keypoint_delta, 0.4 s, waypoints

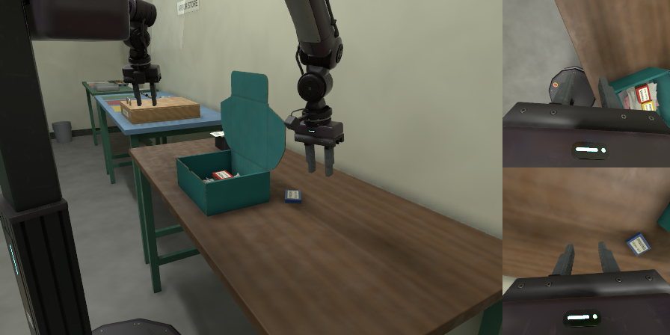R 172 283 801, 13 99 6, -71 5 70, 40. L -356 169 1169, -1 97 22, 100 0 3, 40. Base. Camera 446, 0 33 94, 100 0 0

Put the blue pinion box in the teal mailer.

R500500500500500500500500500 L500500500499501501499501501 B510456569
